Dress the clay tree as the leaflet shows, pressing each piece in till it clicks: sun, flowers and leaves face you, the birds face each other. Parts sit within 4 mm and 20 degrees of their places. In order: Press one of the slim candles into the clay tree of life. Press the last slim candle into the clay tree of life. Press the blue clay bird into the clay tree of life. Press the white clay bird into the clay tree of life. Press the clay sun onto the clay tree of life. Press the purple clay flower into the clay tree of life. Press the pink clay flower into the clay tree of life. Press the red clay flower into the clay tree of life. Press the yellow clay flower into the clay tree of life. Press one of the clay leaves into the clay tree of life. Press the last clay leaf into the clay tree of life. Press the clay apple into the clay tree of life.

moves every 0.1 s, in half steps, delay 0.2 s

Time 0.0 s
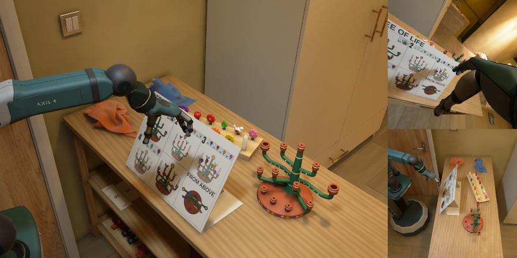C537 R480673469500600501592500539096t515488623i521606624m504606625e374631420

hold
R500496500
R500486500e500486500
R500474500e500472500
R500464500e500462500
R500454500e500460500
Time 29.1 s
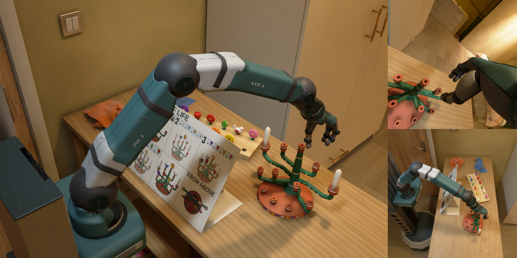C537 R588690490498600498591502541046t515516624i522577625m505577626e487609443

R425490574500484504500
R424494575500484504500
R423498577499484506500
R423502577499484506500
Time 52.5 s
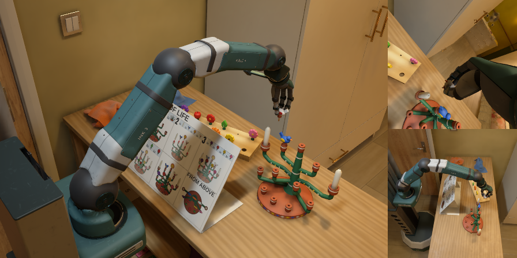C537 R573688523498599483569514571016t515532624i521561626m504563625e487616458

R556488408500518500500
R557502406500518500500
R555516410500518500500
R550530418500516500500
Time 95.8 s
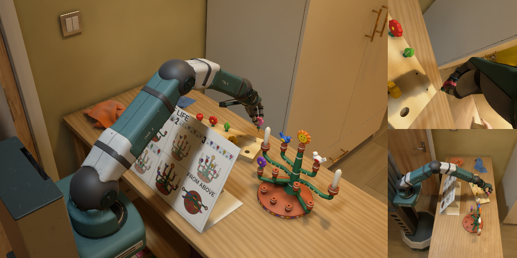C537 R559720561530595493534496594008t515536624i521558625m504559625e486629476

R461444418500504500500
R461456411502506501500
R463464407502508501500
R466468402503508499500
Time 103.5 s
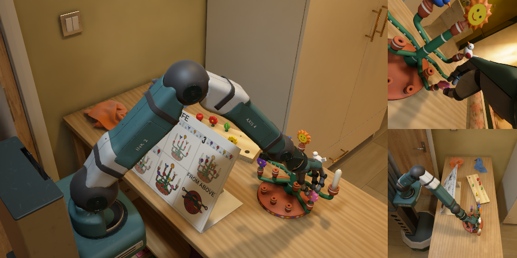C537 R586717468521596482582493557032t515525624i521570625m504572625e491611438

R447426529501496505500m500498500
R442436545501492505500
R441450562501490505500
R443462575503488507500
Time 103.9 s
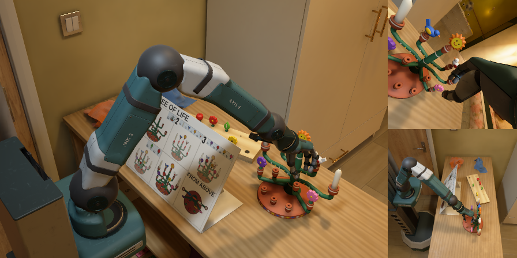C537 R576703473520597484580494560033t515523624i521571625m504571625e478602437

R445476583503486507500
R447484587503486507500
R448492590502486508500
R447496594502486508500
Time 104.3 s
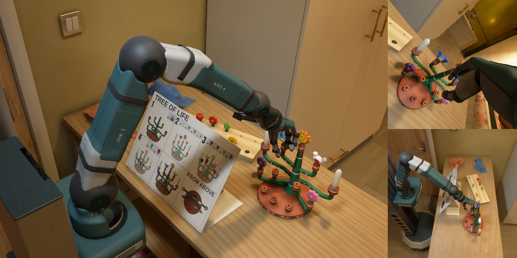C537 R564697490517598487574496568033t515523624i521570625m504570625e471599439

R449500595503486507500
R452504595503488507500
R452508595502488508500
R453510596502488508500
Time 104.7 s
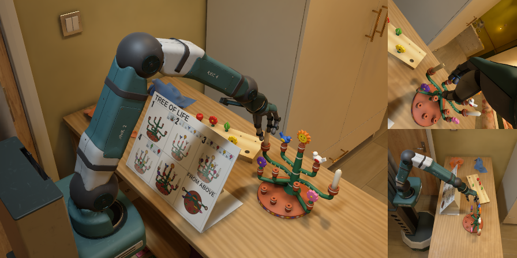C537 R554697509513599490566499575033t515523624i521570625m504570625e470601445

R453512596503488507500
R453514596503490507500
R456516595503490507500
R456518595502492508500
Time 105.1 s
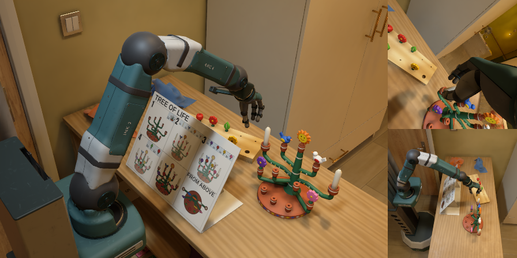C537 R544700532508599492559502581033t515523624i521570625m504570625e471604454

R457520593502492508500
R455524592501492505500
R456528591501492505500
R458532592501492505500
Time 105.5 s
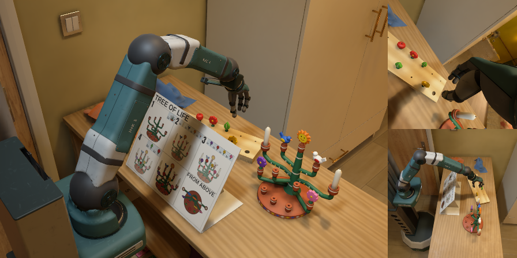C537 R535705552503600493554504584033t515523624i521570625m504570625e473611465

R459536590501494505500
R460542585502494504500
R460548581502494504500
R462552578502494504500
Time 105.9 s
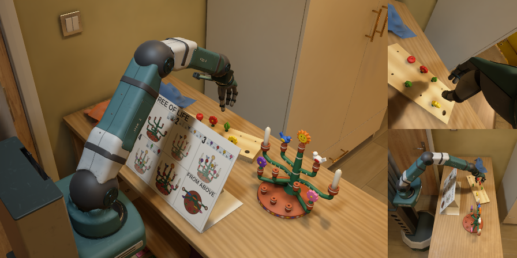C537 R528712568499600493550506586033t515523624i521570625m504570625e474621477

R468554565502496504500
R474550550
R481540535502498501500
R485530524
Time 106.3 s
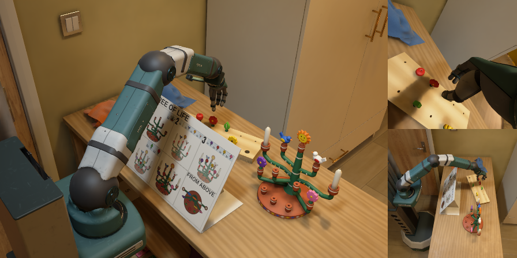C537 R520724583497600494547507588033t515523624i521570625m504570625e474633487

R493518512501498498500
hold
hold
hold
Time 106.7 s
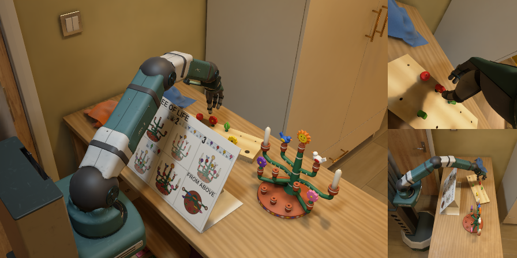C537 R519728586497600494546507589033t515523624i521570625m504570625e474637490

hold
hold
R500498500
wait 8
R501532503t500511500i500490500m500490500
R501564505499500502500t500512500i500489500m500489500
R502568504t500512500i500489500m500489500
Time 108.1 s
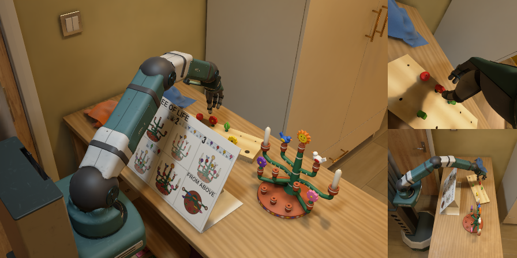C537 R519728586497600494546506589032t515523624i521570625m504570625e474638490

R500550500t501510497i499494498m500497499
R499528497t500503500i500497500m500497500
R498516499t500508497i499494498m500497499
R500510500500500500500t502520492i499487495m501493497
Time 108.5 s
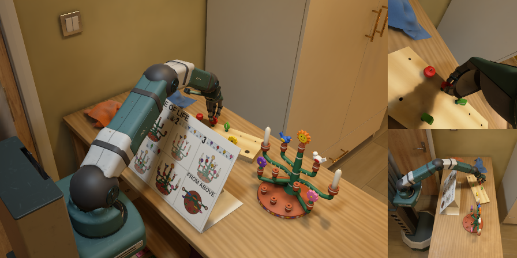C537 R519740586497600494546507589009t516535624i521559625m504559625e475645493

Rt503530485i499481491m501490495
Rt503527488i499483493m501492496
Rt503526489
Rt503525489i498484493
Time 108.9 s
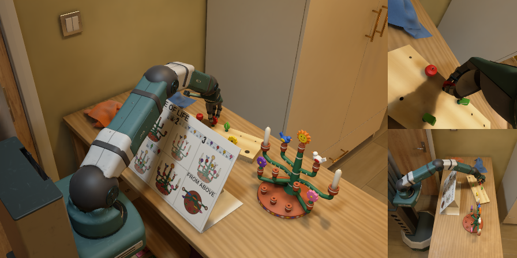C537 R519741586497600494546507589006t516537624i522557625m505558625e475645493

Rt502524490i499485494
Rt502522491i499486494m500493497
Rt502521492i499487495
R500502500t502519493i500488496m500494498
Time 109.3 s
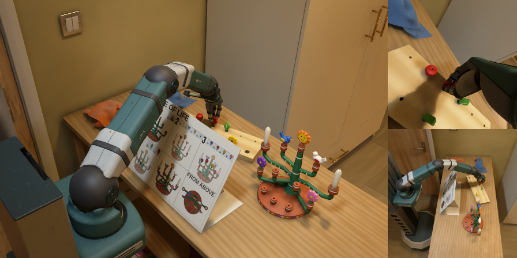C537 R519741586497600494546507589006t515537624i521558625m505558625e475645493

R501488498t502516494i500489496m500495498
R501470498t501515495i500490497
R501444494t501514496i500491497m500495498
R505432484499504502500t501513496
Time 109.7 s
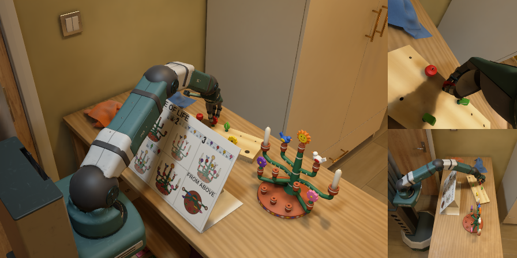C537 R519740586497600494546507589007t515536624i521558625m505558625e475643492

R515438460500516507500i499492497m500496498
R523454435502528513500t501512495
R526466427502540520500
R525478433502548524500t501512496
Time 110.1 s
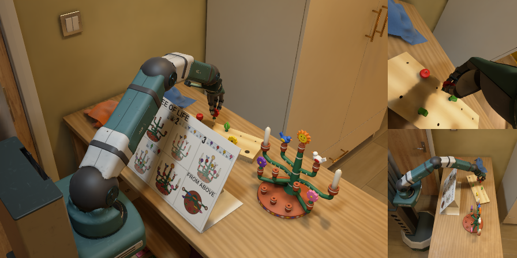C537 R521727580493600495553508585007t515536624i521558625m504558625e475632486

R525484440500550526500i500493497
R523488444500552526500
R521488447499552528500t501512496
R521490450498552527500
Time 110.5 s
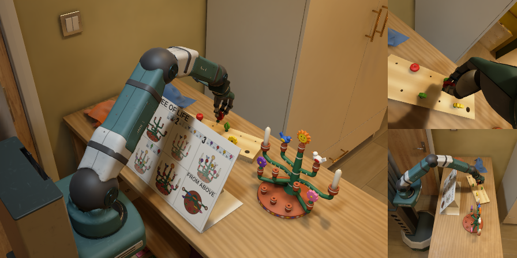C537 R526722565472596504579520558007t515536624i521558625m504558625e476624478

R522490452497550524500
R520492451495552523500
R519492453494552525500
R517492457493552524500
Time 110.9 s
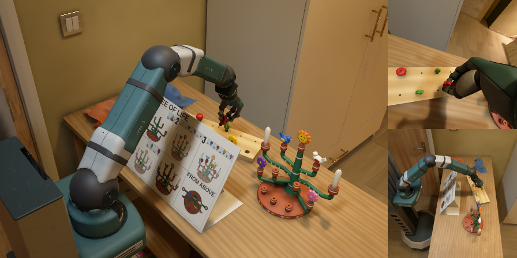C537 R529720555459590517590537524007t515536624i521558625m504558625e478621474

R516492458491552523500
R517492457492552521500
R516492458490552520500
R514492457489552519500
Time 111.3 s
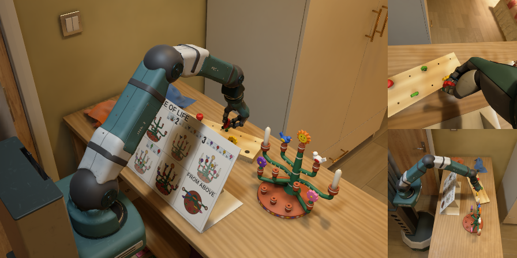C537 R532718548453584528586551491007t515536624i521558625m504558625e480620471

R515492460487552518500
R515490460487552518500
R513490459485554517500
R512490461483552516500
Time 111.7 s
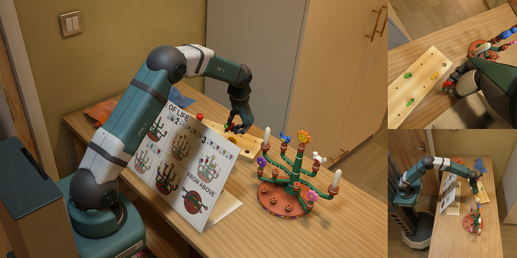C537 R535716539456580540567559456007t515536624i521558625m504558625e482620469

R514492462482552515500
R513492463483552513500
R511492462481552512500
R514490462479552511500
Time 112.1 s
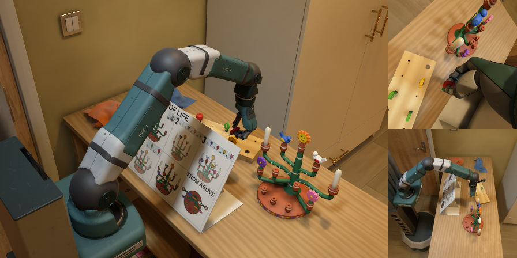C537 R538714530466581547532557425007t515536624i521558625m504559625e485621467

R514490462479554508500
R514488462477552507500t502511496
R515488460478552505500
R518490459476552504500
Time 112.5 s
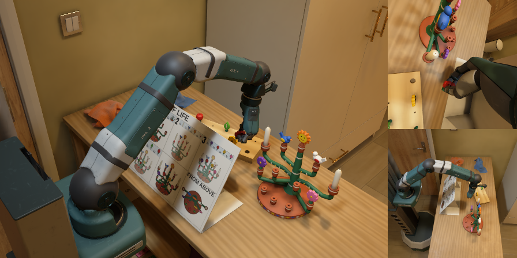C537 R542711521479587545496545411007t515536624i521558625m504558625e488623467

R519488458476552504500
R520488456476552502500
R521488454477552500500
R527488451477552500500
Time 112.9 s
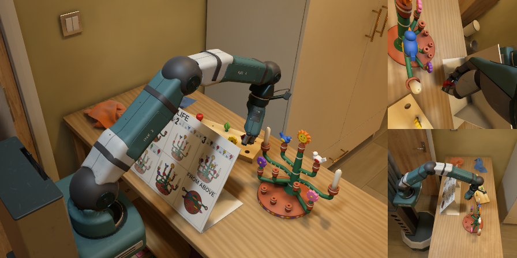C537 R547709511493593535459529413007t516536624i521558625m504558625e492626465

R536488445478548498500
R545492438481544500500
R553500443488532500500
R557510457496520500500
